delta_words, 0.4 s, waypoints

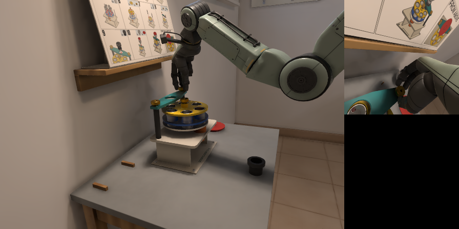R 25 173 830, 0 100 0, -22 0 98, 20, tips 9 38 146, 33 76 149, 7 79 149, -14 51 68. Camera 397, -2 32 95, 100 6 0

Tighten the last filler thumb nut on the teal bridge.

R right 0 ccw 36 open 5t510496502i497503500m501502501r500497512
